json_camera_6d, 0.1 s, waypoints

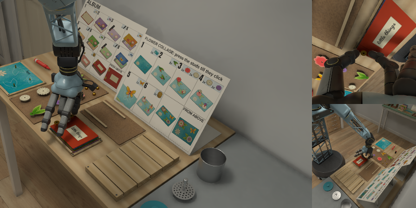R -311 34 1255, -10 82 57, -30 52 -80, 25, tips 0 -25 176, 30 124 157, 0 23 178, -30 124 157. Base. Camera 1666, 10 -80 -59
{"arm": {"position": [-0.311, 0.034, 1.255], "rotation": [0.948, 0.250, -0.197, -0.304, 0.521, -0.798], "gripper": 0.025, "thumb": [0.000, -0.025, 0.176], "index": [0.030, 0.124, 0.157], "middle": [0.000, 0.023, 0.178], "ring": [-0.030, 0.124, 0.157]}, "base": [0.000, 0.000, 0.000]}

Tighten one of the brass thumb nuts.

{"arm": {"position": [-0.310, 0.034, 1.255], "rotation": [0.948, 0.250, -0.197, -0.304, 0.521, -0.797], "gripper": 0.015, "thumb": [0.000, -0.020, 0.176], "index": [0.030, 0.125, 0.157], "middle": [0.000, 0.017, 0.178], "ring": [-0.030, 0.125, 0.157]}, "base": [-0.001, 0.000, 0.000]}
